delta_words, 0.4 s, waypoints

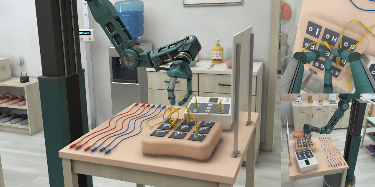R 122 386 1394, -18 96 -21, 51 27 81, 21, tips 0 -19 152, 16 9 153, -16 9 152. Base. Camera 552, -1 24 97, 100 4 0

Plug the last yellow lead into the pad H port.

R right 2 down 6 away 2 tipnear 5 cw 2 open 1t500500500i500500500m501500500
